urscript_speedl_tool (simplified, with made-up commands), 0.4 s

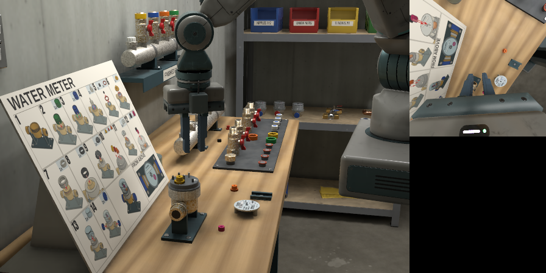R -24 281 931, -1 100 4, 96 0 28, 20. Camera 401, 0 27 96, 100 1 0

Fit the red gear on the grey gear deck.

speedl(in_tool([0.241, 0.124, 0.023, 0.01, 0.11, -0.46]), a=5)
rq_move(209)
